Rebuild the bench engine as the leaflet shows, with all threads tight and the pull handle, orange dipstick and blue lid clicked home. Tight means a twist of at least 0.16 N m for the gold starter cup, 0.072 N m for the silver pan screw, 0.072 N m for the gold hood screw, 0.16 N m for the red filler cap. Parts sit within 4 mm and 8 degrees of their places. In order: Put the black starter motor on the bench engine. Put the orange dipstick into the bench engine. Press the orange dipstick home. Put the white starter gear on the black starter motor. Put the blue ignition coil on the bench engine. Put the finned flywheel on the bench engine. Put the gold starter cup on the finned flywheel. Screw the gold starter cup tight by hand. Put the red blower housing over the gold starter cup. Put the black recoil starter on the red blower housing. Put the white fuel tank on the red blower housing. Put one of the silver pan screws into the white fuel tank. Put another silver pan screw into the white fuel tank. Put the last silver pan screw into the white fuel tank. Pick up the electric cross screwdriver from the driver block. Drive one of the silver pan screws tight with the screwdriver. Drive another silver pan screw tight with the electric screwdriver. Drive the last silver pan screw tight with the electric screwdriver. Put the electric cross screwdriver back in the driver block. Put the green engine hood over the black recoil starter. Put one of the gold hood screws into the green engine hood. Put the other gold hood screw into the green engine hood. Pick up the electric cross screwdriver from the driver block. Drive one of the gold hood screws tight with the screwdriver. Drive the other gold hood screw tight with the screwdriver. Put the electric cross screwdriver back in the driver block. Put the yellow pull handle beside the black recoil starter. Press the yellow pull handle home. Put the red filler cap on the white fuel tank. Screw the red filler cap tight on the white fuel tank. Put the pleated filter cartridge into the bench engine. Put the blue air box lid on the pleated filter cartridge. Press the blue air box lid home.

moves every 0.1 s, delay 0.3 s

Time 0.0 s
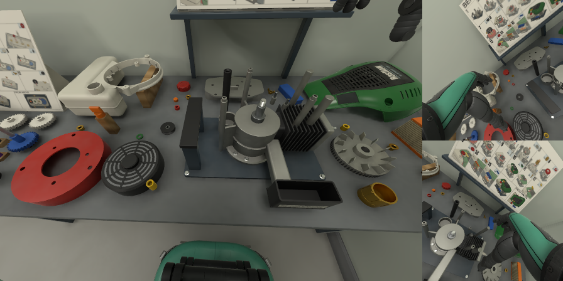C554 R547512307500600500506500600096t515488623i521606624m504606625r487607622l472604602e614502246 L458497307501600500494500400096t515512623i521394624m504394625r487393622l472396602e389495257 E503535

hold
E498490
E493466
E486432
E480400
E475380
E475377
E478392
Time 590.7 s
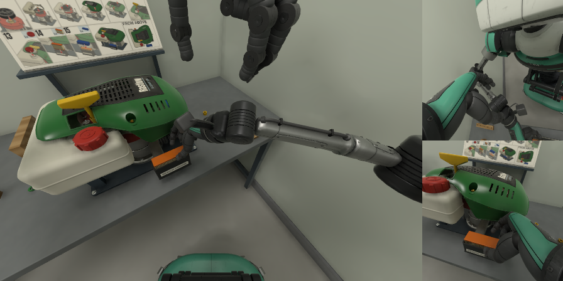C549 R473577312449585486454487588025t515519624i515573626m506544568r490541559l478540554e592554280 L500512291500600500417500555066t515494625i524413626m507413626r490459566l479461560e413503282 E500535

R504491494m500500502r500500502l500499502
R502495497l501499503
Rr500500501
Rr500500501
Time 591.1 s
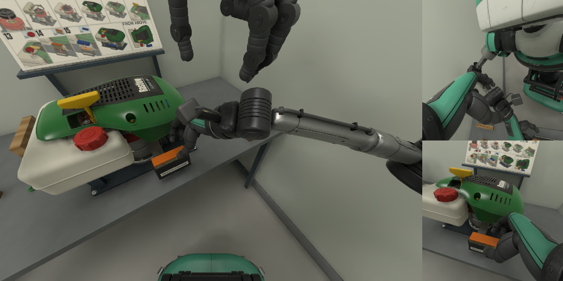C549 R476570308449585487454487588025t515519624i515574626m506544573r490541564l478540557e595551280 L500512291500600500417500555066t515494625i524413626m507413626r490459566l479461560e413503282 E500535

hold
R501500500t500498500i500503499
R508501504t500493500i500507499
R519502510i500507500e516494489
R532502516
R542500520
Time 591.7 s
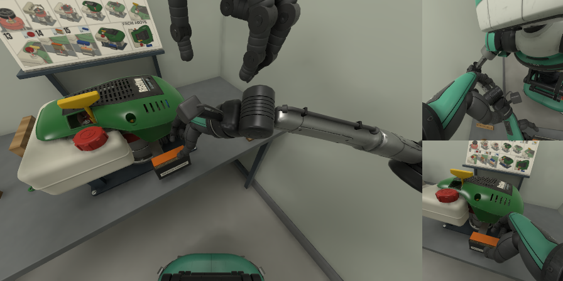C549 R476569307449585486454487588025t515519624i515574626m506544574r490540566l479539560e596550279 L500512291500600500417500555066t515494625i524413626m507413626r490459566l479461560e413503282 E500535

R547495520
R546487518
R540475512
R533464505
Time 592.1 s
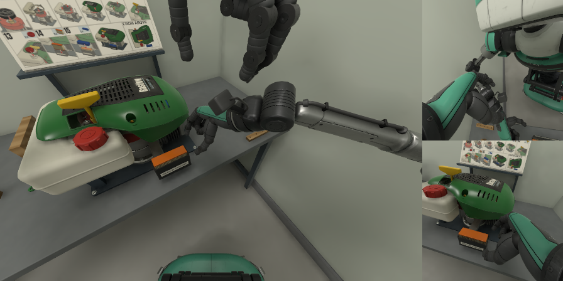C549 R489570313449585487454487588035t515513624i515581626m506544574r490540566l479539560e605548272 L500512291500600500417500555066t515494625i524413626m507413626r490459566l479461560e413503282 E500535

R522456497
R510452490e504481497
R498452485e498480505
R490454482
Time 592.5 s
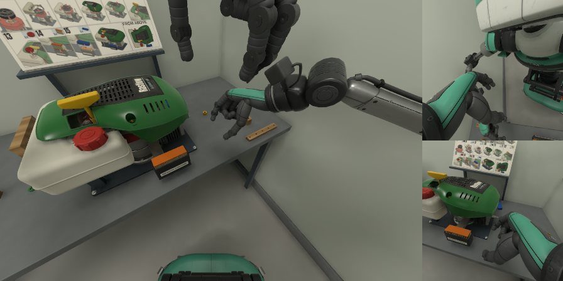C549 R505562319449585487454486588036t515512624i515581626m506544574r490540566l479539560e614542262 L500512291500600500417500555066t515494625i524413626m507413626r490459566l479461560e412503282 E500535

R483461481
R479469482
R481482487
R486492493
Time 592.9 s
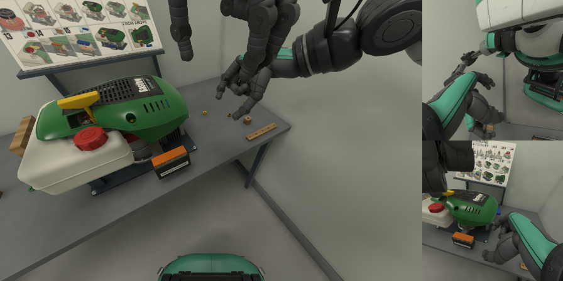C549 R508542314449585487454486588036t515512624i515581626m506544574r490540566l479539560e614534263 L500512291500600500417500555066t515494625i524413626m507413626r490459566l479461560e412503282 E500535

R492498497
hold
hold
hold
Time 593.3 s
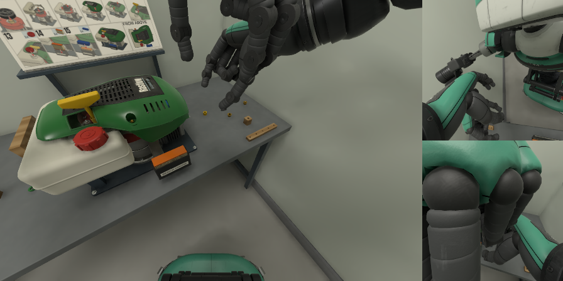C549 R500531307450585486454487588036t515512624i515581626m506544574r490540566l479539560e610530269 L500512291500600500417500555066t515494625i524413626m507413626r490459566l479461560e413503282 E500535

B501499502
B502497509
B504494520
B507491531
B510488541
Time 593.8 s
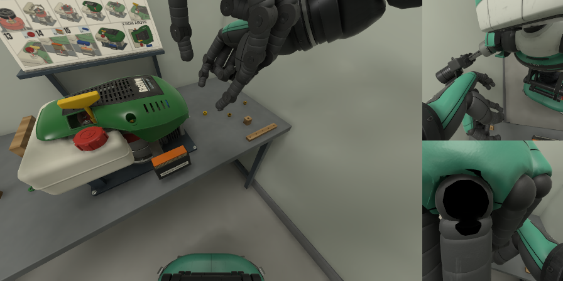C549 R499531307449585486454487588036t515512624i515581626m506544574r490540566l479539560e609530270 L500512291500600500417500555066t515494625i524413626m507413626r490459566l479461560e413503282 E500535

B512486550
B514483558
B516481565
B517480571
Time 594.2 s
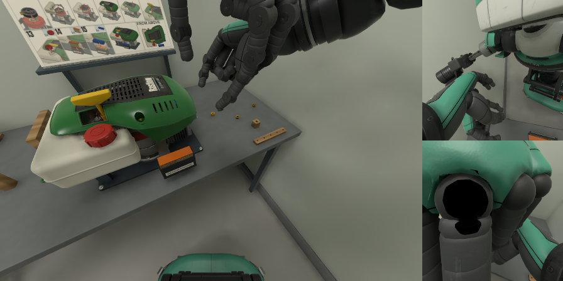C549 R499531307449585486454487588036t515512624i515581626m506544574r490540566l479539560e609530270 L500512291500600500417500555066t515494625i524413626m507413626r490459566l479461560e413503282 E500535

B518479576
B519478580
B520477582
B520477582
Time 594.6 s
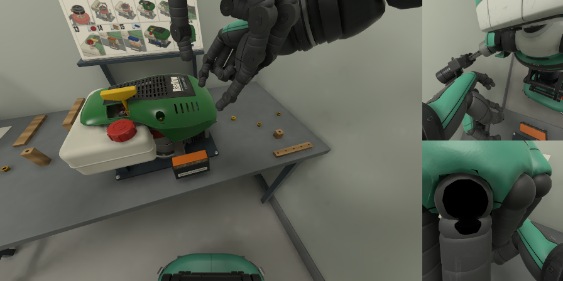C549 R499531307449585486454487588036t515512624i515581626m506544574r490540566l479539560e609530270 L500512291500600500417500555066t515494625i524413626m507413626r490459566l479461560e412503282 E500535

B520477581
B519478579
B518479575
B516480569
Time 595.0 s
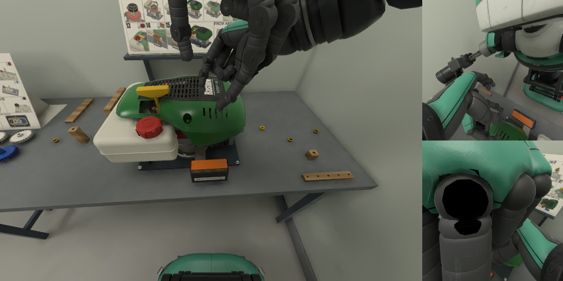C549 R499531307449585486454487588036t515512624i515581626m506544574r490540566l479539560e608530274 L500512291500600500417500555066t515494625i524413626m507413626r490459566l479461560e411503280 E500535

B515482563
B513484555
B511487547
B509489538
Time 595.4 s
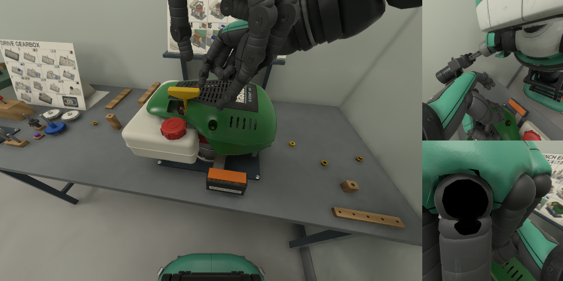C549 R499531307449585486454487588036t515512624i515581626m506544574r490540566l479539560e609530269 L500512291500600500417500555066t515494625i524413626m507413626r490459566l479461560e413503282 E500535

B506492528
B504495517
hold
hold
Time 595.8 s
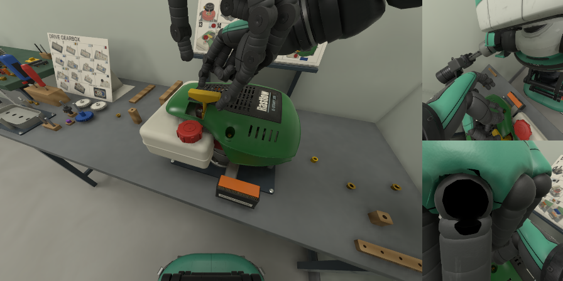C549 R499531307449585486454487588036t515512624i515581626m506544574r490540566l479539560e609530269 L500512291500600500417500555066t515494625i524413626m507413626r490459566l479461560e412503282 E500536

R501499500 B500500500
R510497502
R523495507
R539496510
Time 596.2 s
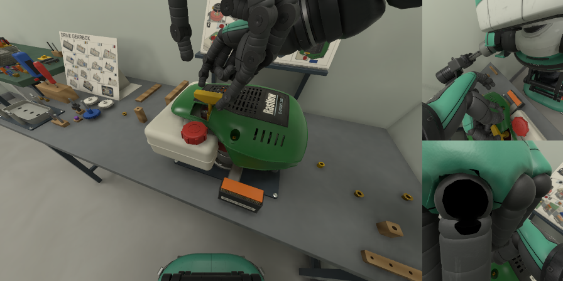C549 R499531307449585486454487588036t515512624i515581626m506544574r490540566l479539560e609530269 L500512291500600500417500555066t515494625i524413626m507413626r490459566l479461560e412503282 E500535

R550498511
R554501512
R554504512500499499500
R553507513501496497500
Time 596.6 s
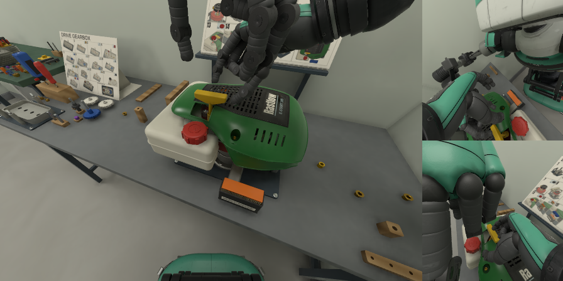C549 R505530309449585486454487588036t515512624i515581626m506544574r490540566l479539560e614531263 L500512291500600500417500555066t515494625i524413626m507413626r490459566l479461560e413503282 E500535

R553509513503492494500
R552511513504488492500
R551513514505487491500e503500492
R550516515506487491500e501499496
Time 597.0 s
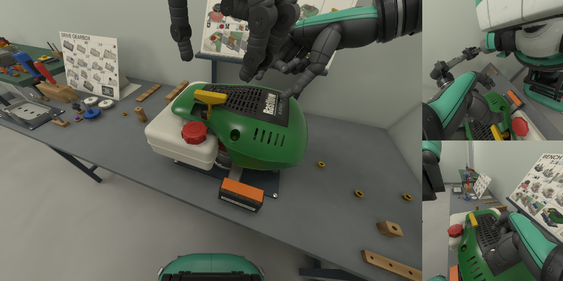C549 R531532315451586486452486587036t515512624i515581626m506544574r490540566l479539560e622533249 L500512291500600500417500555066t515494625i524413626m507413626r490459566l479461560e412503282 E500535

R549518516506487491500e500500500
R547520516507486491500
R546522517507486491500
R544525520507487491500
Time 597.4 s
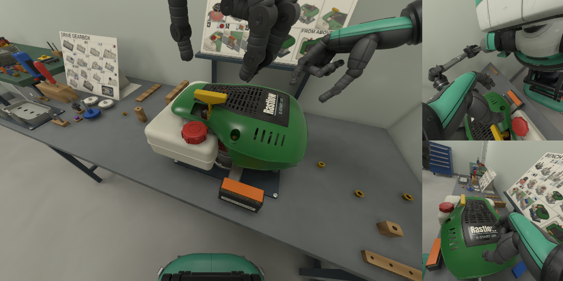C549 R553538321464592485436487576036t515512624i515581626m506544574r490540566l479539560e623534244 L500512291500600500417500555066t515494625i524413626m507413626r490459566l479461560e412503282 E500535

R541528521508487492500
R536532522509487493500
R532535524509487493500
R526539527509486493500
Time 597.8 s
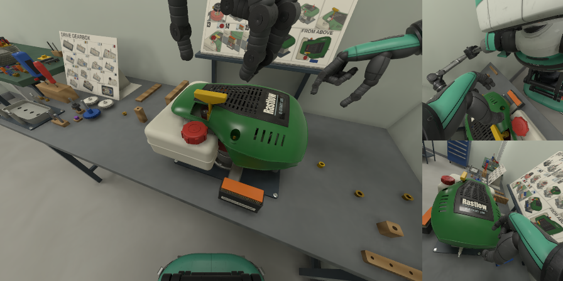C549 R574547328478597489421489561036t515512624i515581626m506544574r490540566l479539560e623535246 L500512291500600500417500555066t515494625i524413626m507413626r490459566l479461560e413503282 E500535

R520541529509486494500
R512544529510487494500
R504545530510487495500e485511522
R495544530510487495500e482511524
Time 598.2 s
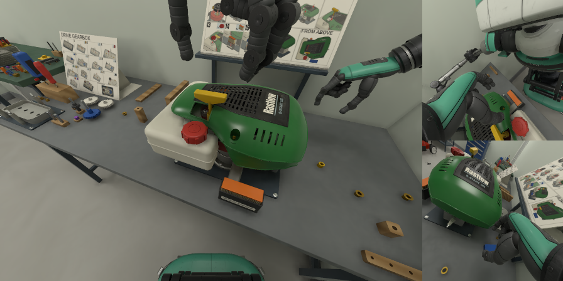C549 R588562339489599498410491543036t515512624i515581626m506544574r490540566l479539560e619539253 L500512291500600500417500555066t515494625i524413626m507413626r490459566l479461560e412503282 E500535

R489543530511487496500e480513524
R484540527510488497500
R483535523509489497500
R486524517507492498500
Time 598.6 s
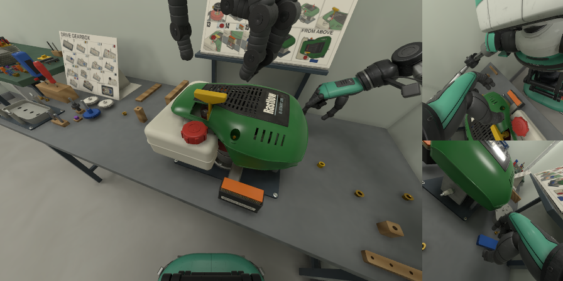C549 R591581352495599509403493524036t515512624i515581626m506544574r490540566l479539560e613545263 L500512291500600500417500555066t515494625i524413626m507413626r490459566l479461560e412503282 E500535

R491515510505495499500
R496506504
hold
R500499500
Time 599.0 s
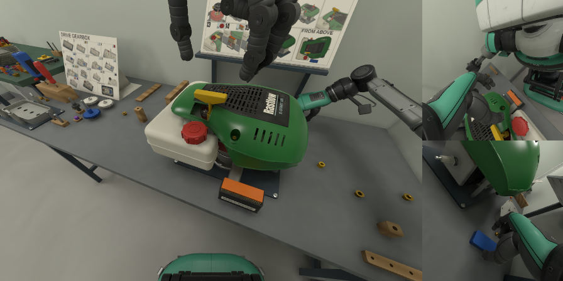C549 R585596362496598521400494508036t515512624i515581626m506544574r490540566l479539560e604550272 L500512291500600500417500555066t515494625i524413626m507413626r490459566l479461560e413503282 E500535

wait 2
R500501500
R500503501
R500505502
R500505502
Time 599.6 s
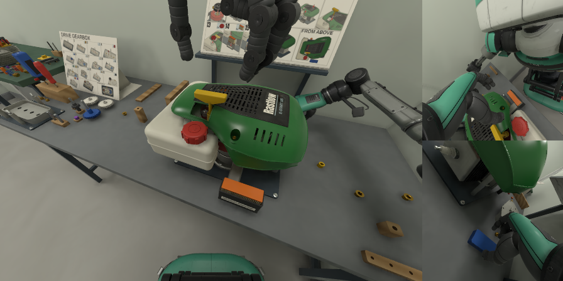C549 R584598364496597523400495506036t515512624i515581626m506544574r490540566l479539560e603550273 L500512291500600500417500555066t515494625i524413626m507413626r490459566l479461560e413503282 E500535

R500505502
R500505501
R500505501
R500505502
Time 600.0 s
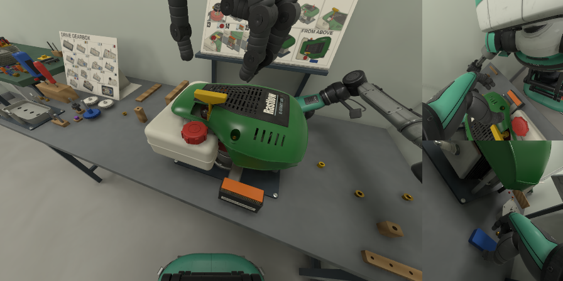C549 R584600364496597523400495506036t515512624i515581626m506544574r490540566l479539560e602551274 L500512291500600500417500555066t515494625i524413626m507413626r490459566l479461560e413503282 E500535

R500505502
R500505502501501499500
R500505502
R501505501500500500500
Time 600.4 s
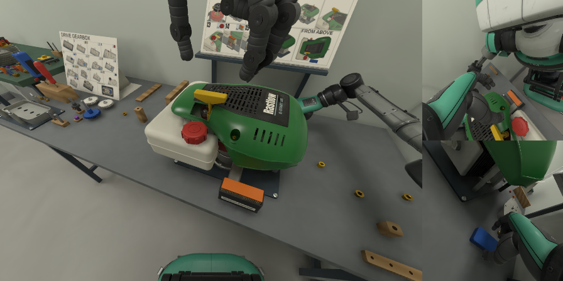C549 R584602365496597523400494506036t515512624i515581626m506544574r490540566l479539560e601552275 L500512291500600500417500555066t515494625i524413626m507413626r490459566l479461560e413503282 E500535

R501504500
R500504500
R499504500
R499504500
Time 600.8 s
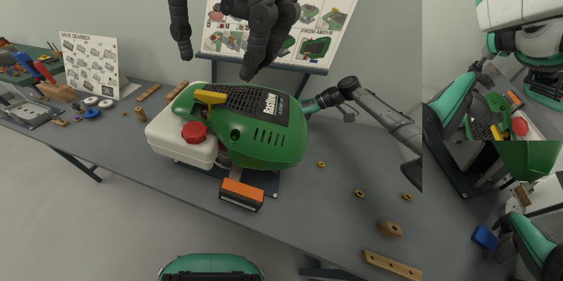C549 R584605366497597523400495506036t515512624i515581626m506544574r490540566l479539560e600552275 L500512291500600500417500555066t515494625i524413626m507413626r490459566l479461560e413503282 E500535

R500504500
R500504500
R500504500
R500504500
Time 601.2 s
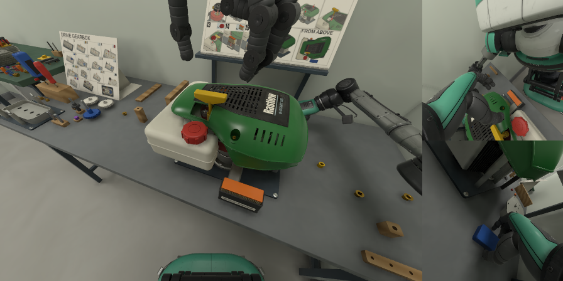C549 R584607366496597523400495506036t515512624i515581626m506544574r490540566l479539560e599553276 L500512291500600500417500555066t515494625i524413626m507413626r490459566l479461560e413503282 E500535

R500500500
hold
Rt500500501
hold
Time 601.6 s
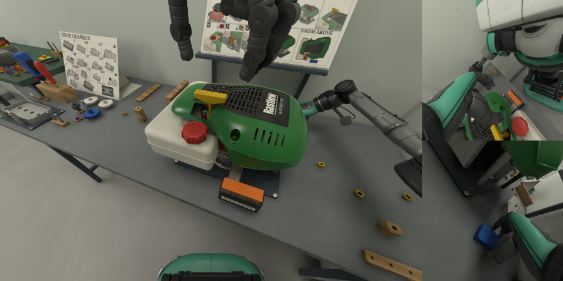C549 R584608366497597523400495506036t515512624i515581626m506544574r490540566l479539560e598554276 L500512291500600500417500555066t515494625i524413626m507413626r490459566l479461560e413503282 E500535

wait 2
Ri500499500
R501500499t500504500i500495500
hold
R500500500i500495500
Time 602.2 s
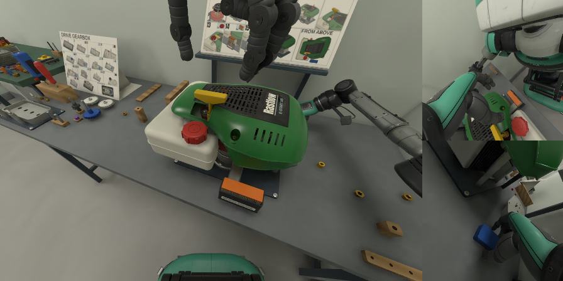C549 R584607366497597523400495506035t515513625i515581626m506544574r490540566l479539560e598553276 L500512291500600500417500555066t515494625i524413626m507413626r490459566l479461560e413503282 E500535

Rt500504500i500495500
Rt500504500i500494500
Rt500505500i500494500
Rt501505500i500494500
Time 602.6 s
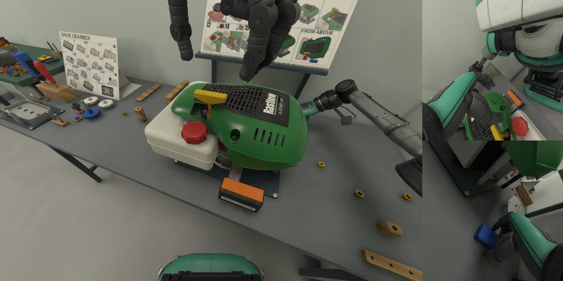C549 R584607366497597523400495506030t515515625i515576626m506544574r490540566l479539560e599553276 L500512291500600500417500555066t515494625i524413626m507413626r490459566l479461560e412503282 E500535

Rt501506500i500494500
Rt501508498i501493498
Rt501517496i502484495m500500497r500500497l500500498
Rt503526492i504475491
Rt503527493m500500497r500500497l501500497
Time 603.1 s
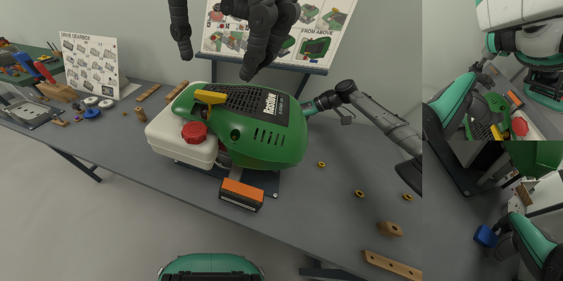C549 R584607366497597523400495506024t514518625i515571626m506544574r490540566l479539560e598553276 L500512291500600500417500555066t515494625i524413626m507413626r490459566l479461560e413503282 E500535

Rm500500497r500500497l501501497
Rt501518496i501483495m500500497r500500497
Rt501512498i501488498m500500497r500500497l500500498
Rm500500497r500500497l500500498
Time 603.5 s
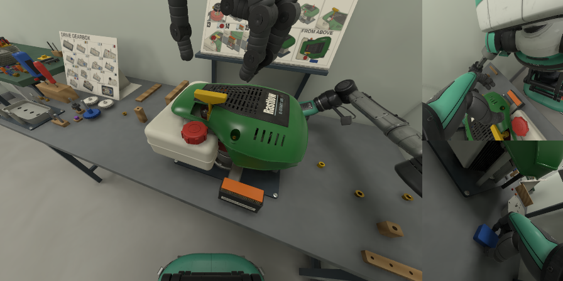C549 R584608366497597523400495506021t515520624i516569625m507544571r490540563l479539557e598553276 L500512291500600500417500555066t515494625i524413626m507413626r490459566l479461560e413503282 E500535

Rm500500497l500500498
R500494500m500500497r500501497l500501498
R500487500
R500477500m500501497l500501498
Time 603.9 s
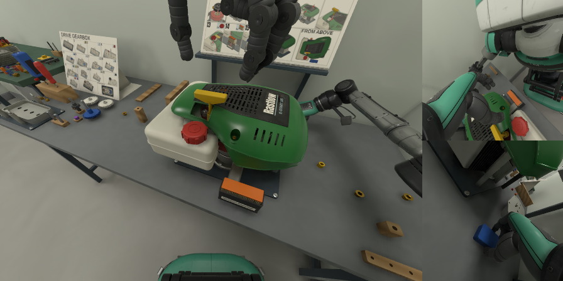C549 R584608366497597523400495506022t515520624i515570626m507544567r490540560l479539554e598553276 L500512291500600500417500555066t515494625i524413626m507413626r490459566l479461560e413503282 E500535

R500470499i501488497r499501499
R500472499
R500480499
R499489500r500501499l500501500
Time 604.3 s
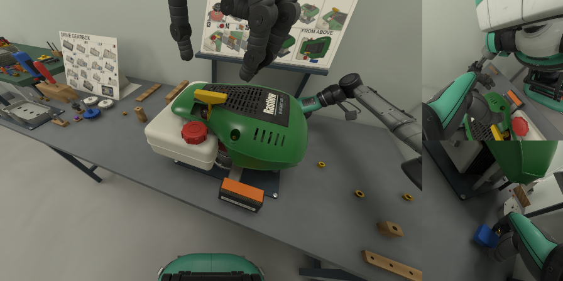C549 R584601366497597523400495506023t515520624i515570626m507545564r490541557l479541552e600552275 L500512291500600500417500555066t515494625i524413626m507413626r490459566l479461560e413503282 E500535

R500495500
R500499500
hold
hold
